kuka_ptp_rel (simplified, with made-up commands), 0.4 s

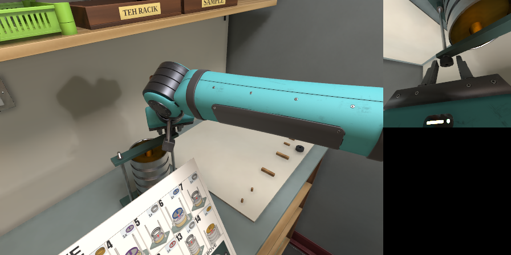R joints -24 0 95 -29 60 52, 731 197 1055, 57 -21 -80, 32 95 -2, 44. Base. Camera 252 413 1407, 71 -43 -56, -54 -84 -3

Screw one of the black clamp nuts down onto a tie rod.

PTP_REL {A1 6.62, A2 -1.86, A3 1.95, A4 25.59, A5 -7.61, A6 -44.23}
